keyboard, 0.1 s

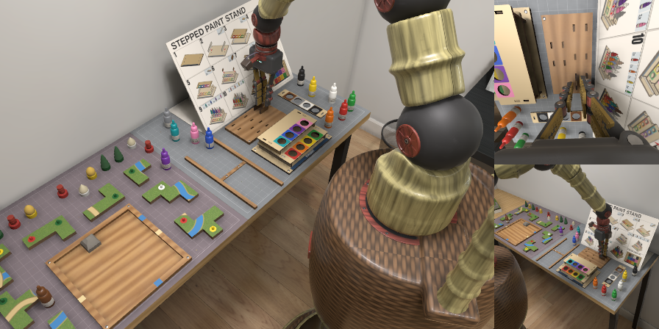R 56 862 1120, 0 100 0, -74 0 68, 14. Base. Camera 1722, 0 72 69, 100 0 0

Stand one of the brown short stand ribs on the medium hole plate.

> f6 s1
